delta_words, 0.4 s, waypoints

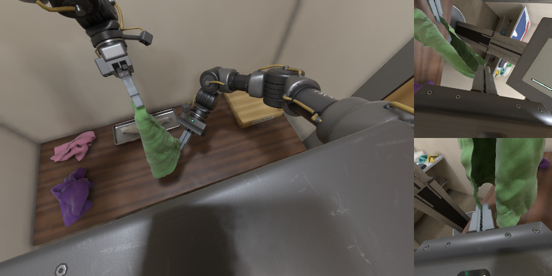R -100 634 293, -50 44 -74, -82 4 57, 2. L -170 356 284, 33 68 -65, 33 -73 -60, 2. Base. Camera 818, 0 89 46, 100 0 0

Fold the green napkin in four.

R right 19 up 32 away 42 tipaway 7 cw 6 tipright 8 open 1 L left 33 up 7 away 11 tipaway 11 ccw 3 tipright 6 open 1
